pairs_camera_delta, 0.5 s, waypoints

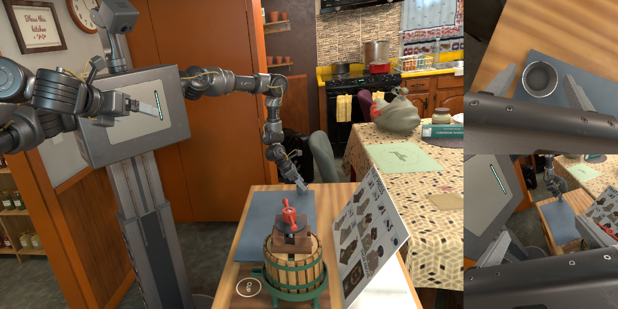R -239 -99 776, 44 9 89, 90 -4 -44, 110. L 338 142 1497, 66 71 24, -5 36 -93, 80. Base. Camera 1546, -14 -93 -35

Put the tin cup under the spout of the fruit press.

R: position x=-1 y=+0 z=+0 | L: position x=+4 y=+11 z=+4 rotation rx=-0.3 ry=+0.0 rz=+0.3 grip=-9 | base forward=+0 left=+0 turn_left=+0.0
